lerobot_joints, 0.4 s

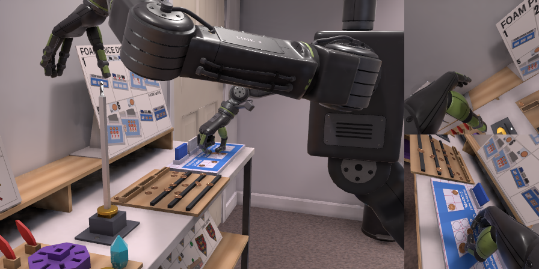R joints 42 79 -58 103 96 -43 -29, 436 -352 15, -1 0 -100, 73 68 -1, 5, tips 17 32 107, 18 59 109, 7 44 64, -10 42 57, -22 41 52. L joints 102 40 -71 91 71 -92 47, 563 189 324, 0 0 -100, -100 0 0, 96, tips 15 12 123, 21 -106 124, 4 -106 125, -13 -107 122, -28 -104 102. Torso joints 355. Base. Camera 45 958 395, 30 -93 -22, -95 -31 1
{"right_j1.pos": 42.2, "right_j2.pos": 78.8, "right_j3.pos": -58.2, "right_j4.pos": 103.0, "right_j5.pos": 95.6, "right_j6.pos": -43.5, "right_j7.pos": -29.1, "right_grip.pos": 5, "right_thumb_x.pos": 17.3, "right_thumb_y.pos": 31.8, "right_thumb_z.pos": 107.1, "right_index_x.pos": 18.3, "right_index_y.pos": 59.3, "right_index_z.pos": 109.1, "right_middle_x.pos": 6.7, "right_middle_y.pos": 44.4, "right_middle_z.pos": 64.1, "right_ring_x.pos": -10.4, "right_ring_y.pos": 42.2, "right_ring_z.pos": 57.1, "right_little_x.pos": -21.6, "right_little_y.pos": 41.3, "right_little_z.pos": 52.2, "left_j1.pos": 101.5, "left_j2.pos": 39.9, "left_j3.pos": -71.2, "left_j4.pos": 90.7, "left_j5.pos": 70.8, "left_j6.pos": -92.0, "left_j7.pos": 47.4, "left_grip.pos": 100, "left_thumb_x.pos": 15.0, "left_thumb_y.pos": 12.0, "left_thumb_z.pos": 123.1, "left_index_x.pos": 21.1, "left_index_y.pos": -105.6, "left_index_z.pos": 124.2, "left_middle_x.pos": 4.0, "left_middle_y.pos": -106.2, "left_middle_z.pos": 125.3, "left_ring_x.pos": -12.6, "left_ring_y.pos": -106.9, "left_ring_z.pos": 121.5, "left_little_x.pos": -28.2, "left_little_y.pos": -104.4, "left_little_z.pos": 102.2, "t1.pos": 354.6, "forward.pos": 0.0, "left.pos": 0.0, "turn_left.pos": 0.0}

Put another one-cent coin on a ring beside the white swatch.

{"right_j1.pos": 41.9, "right_j2.pos": 78.5, "right_j3.pos": -58.4, "right_j4.pos": 103.0, "right_j5.pos": 95.1, "right_j6.pos": -43.2, "right_j7.pos": -29.4, "right_grip.pos": 0, "right_thumb_x.pos": 16.9, "right_thumb_y.pos": 35.7, "right_thumb_z.pos": 104.9, "right_index_x.pos": 19.3, "right_index_y.pos": 53.7, "right_index_z.pos": 106.3, "right_middle_x.pos": 6.7, "right_middle_y.pos": 44.5, "right_middle_z.pos": 64.0, "right_ring_x.pos": -10.6, "right_ring_y.pos": 42.5, "right_ring_z.pos": 56.7, "right_little_x.pos": -21.0, "right_little_y.pos": 40.7, "right_little_z.pos": 52.6, "left_j1.pos": 101.6, "left_j2.pos": 39.9, "left_j3.pos": -71.2, "left_j4.pos": 90.7, "left_j5.pos": 70.8, "left_j6.pos": -92.0, "left_j7.pos": 47.4, "left_grip.pos": 100, "left_thumb_x.pos": 15.0, "left_thumb_y.pos": 11.9, "left_thumb_z.pos": 123.1, "left_index_x.pos": 21.1, "left_index_y.pos": -105.6, "left_index_z.pos": 124.2, "left_middle_x.pos": 4.0, "left_middle_y.pos": -106.2, "left_middle_z.pos": 125.3, "left_ring_x.pos": -12.6, "left_ring_y.pos": -106.9, "left_ring_z.pos": 121.5, "left_little_x.pos": -28.2, "left_little_y.pos": -104.3, "left_little_z.pos": 102.2, "t1.pos": 354.6, "forward.pos": -0.1, "left.pos": 0.1, "turn_left.pos": 0.0}
